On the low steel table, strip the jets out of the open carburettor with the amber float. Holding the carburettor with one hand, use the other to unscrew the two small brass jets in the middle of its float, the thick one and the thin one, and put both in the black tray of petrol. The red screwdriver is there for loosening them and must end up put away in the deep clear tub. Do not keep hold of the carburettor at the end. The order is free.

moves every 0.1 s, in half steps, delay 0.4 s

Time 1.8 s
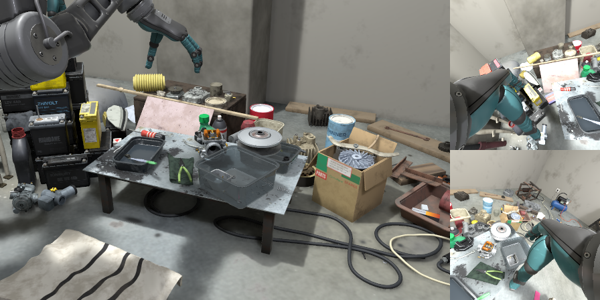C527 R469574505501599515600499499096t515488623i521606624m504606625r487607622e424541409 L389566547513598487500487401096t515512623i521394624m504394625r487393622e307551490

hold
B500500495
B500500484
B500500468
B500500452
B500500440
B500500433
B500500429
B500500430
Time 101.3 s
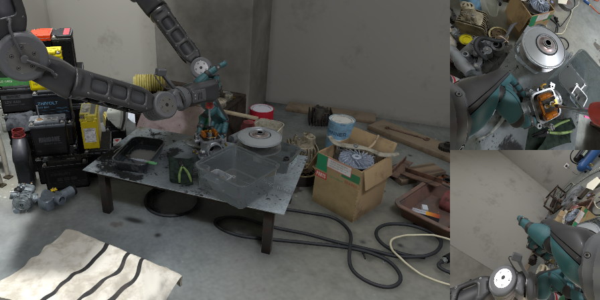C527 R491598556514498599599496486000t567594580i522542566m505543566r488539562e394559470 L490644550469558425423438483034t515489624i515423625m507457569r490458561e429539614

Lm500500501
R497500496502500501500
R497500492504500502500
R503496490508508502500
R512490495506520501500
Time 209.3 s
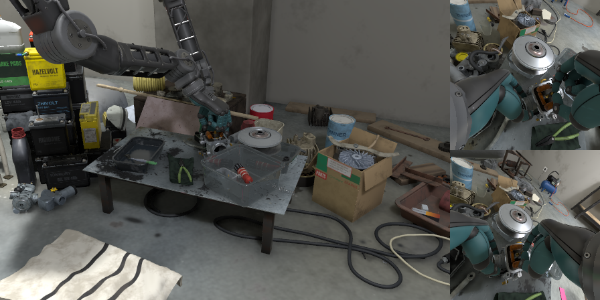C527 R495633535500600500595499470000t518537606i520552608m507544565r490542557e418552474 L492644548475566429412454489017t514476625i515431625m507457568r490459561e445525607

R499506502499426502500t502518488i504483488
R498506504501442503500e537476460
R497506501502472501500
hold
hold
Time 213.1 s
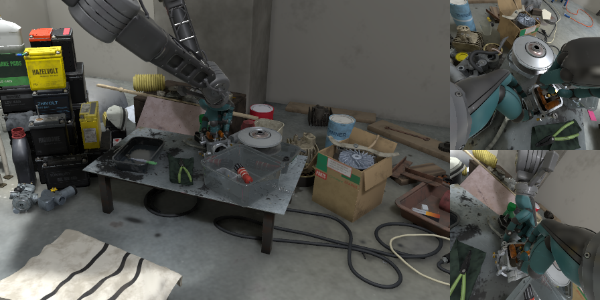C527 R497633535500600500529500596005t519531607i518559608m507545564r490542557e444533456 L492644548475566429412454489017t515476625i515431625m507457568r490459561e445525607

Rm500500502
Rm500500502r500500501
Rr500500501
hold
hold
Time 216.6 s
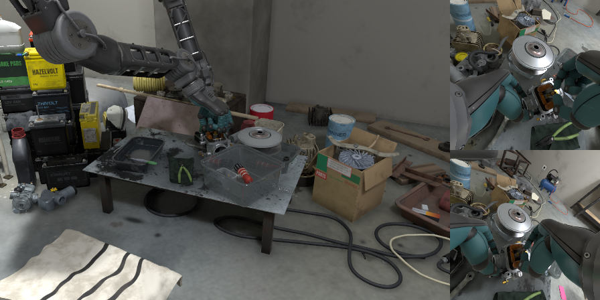C527 R495633534500600500595500468000t518537607i519557608m506543574r490540566e418552475 L492644548475566429412454489017t515476625i515431625m507457568r490459561e445525607

Rt500501499
Rt501508495i502492495m500500498r500500498
Rt502515490i503486490m500500497r500500497
R499502502t502518487i502483487m500500497
R500506500t502518488i500484488m500500497r500500497
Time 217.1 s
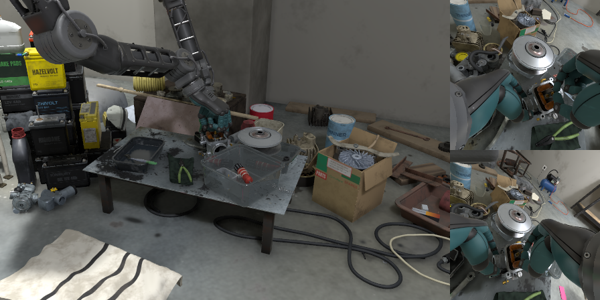C527 R495633534500600500595500468000t518537607i519553608m506543574r490540566e418552475 L492644548475566429412454489017t515476625i515431625m507457568r490459561e445525607

R500508500500488500500t503517489i502485489m500500497r500500497
R499508502500456500500t504518488i503483488m500500497
R497508501500426500500t504519487i504482487m500500497r500500497
R496508498499412502500m500500497e524490420
R498510499499410502500m500500497r500501497e541478426
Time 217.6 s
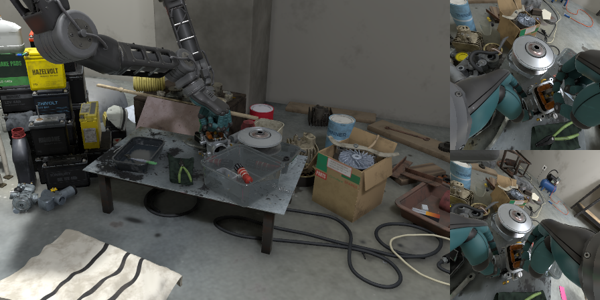C527 R495633534500600500595500469000t516538607i519553608m506543571r490540562e418552474 L492644548475566429412454489017t515476625i515431625m507457568r490459561e445525607

R499510502500410500500i504483488m500500497e555466438
R496508504500414500500
R493508501499428502500m500501498r500501498
R495508502501442503500
R495510502501448503500
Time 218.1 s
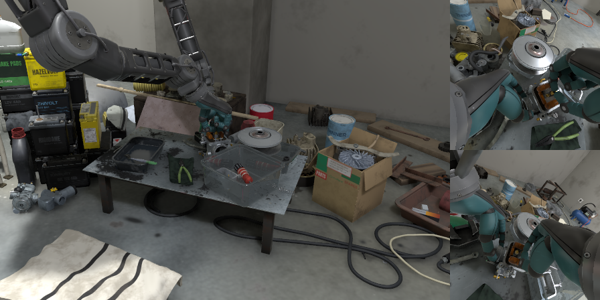C527 R496633534500600500593500536000t519538607i519553608m506544566r490541558e426548456 L492644548475566429412454489018t515476625i515431625m507457568r490459561e445525607

R494510499499452502500
R494510499499456502500e538466514
R494508499500458500500e520484519
R492508503500458500500
R492508503500464500500
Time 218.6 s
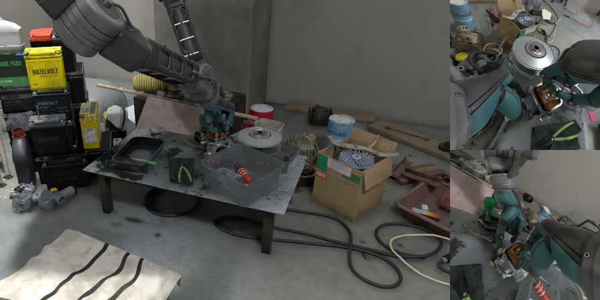C527 R497633535500600500558500582000t519538606i519553608m506545563r490542556e442535453 L492644548475566429412454489018t515477625i515431625m507457568r490459561e445525607

R492506503500478500500
hold
R493508501
hold
R493506501t501513492i503488492r500501500
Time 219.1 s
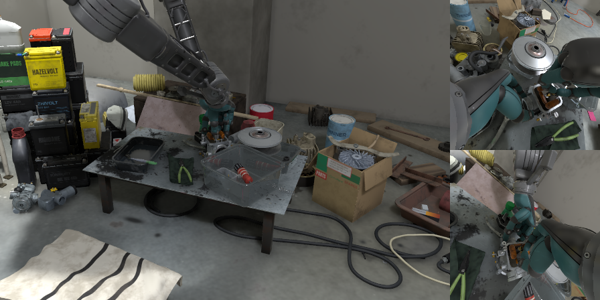C527 R497633535501600500527500596000t519538607i519553608m506545563r490542556e444533457 L492644548475566429412454489018t516477625i515431625m507457568r490459561e445525607

R493504501t500503498i500497498r500501500
R493502501t500498500i500501500r500499500
Rt500496500i500504500r500499500
Rt500493501i499509500m500500501r500499501
Rt499497500i499509500m500500502r500499505
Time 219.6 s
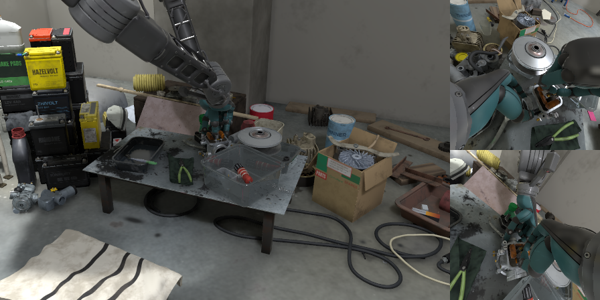C527 R497633535501600500526500597000t519537607i519553608m506545563r490543556e444533457 L492644548475566429412454489018t516477625i515431625m507457568r490459561e445525607

Ri499505500m500498507r500498507
Ri500501500m500498508r500499507
Ri500499500m500499507r500500505
R500500500500504500500m500501504r500500503
R500500500500520500500m500501502r500500502
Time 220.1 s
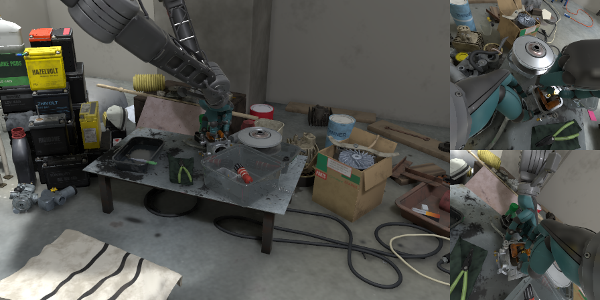C527 R496634535501600500525500597005t518533607i518562608m506544566r490541560e444533456 L492644548475566429412454489017t515476625i515431625m507457568r490459561e445525607

R500500500500534500500e504494484
R498500499500540500500m500500501
R495500502502540501500
R496500503502544501500
R497500501500548500500
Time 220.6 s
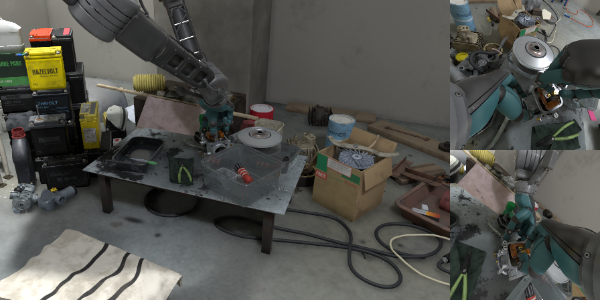C527 R497634535501600500538500593004t518533606i518561608m506543573r490540565e445532455 L492644548475566429412454489017t515476625i515431625m507457568r490459561e445525607

R500500500500552500500
R500500500500558500500
R498500499498572499500e437548529
R498500499499584497500
R497498501499588497500e451534558
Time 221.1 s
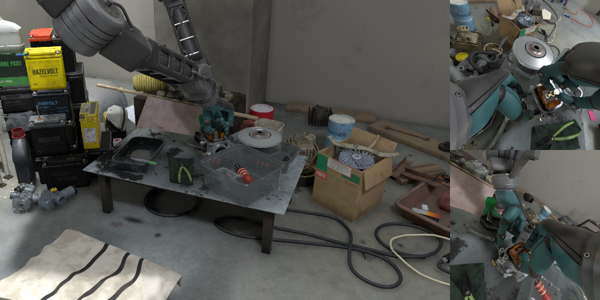C527 R496633535499600500572500569004t518533606i518561608m506543574r490540566e435541452 L492644548475566429412454489017t515476625i515431625m507457568r490459561e445525607

R495500502499590497500
R496498503499590497500
R496500503500576500500
R496500503498542499500
hold
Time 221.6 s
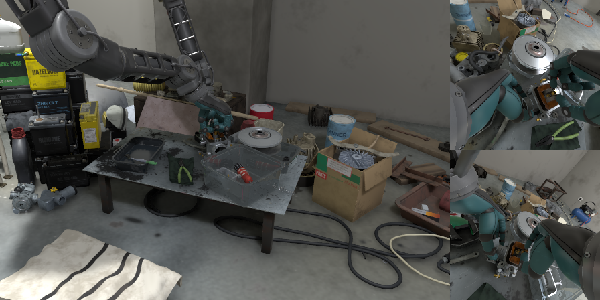C527 R495633534500600500600500502004t518533606i518561608m506543574r490540566e420551464 L492644548475566429412454489017t515476625i515431625m507457568r490459561e445525607

hold
Rt500504500i501495500
hold
Ri501495500
Ri500495500
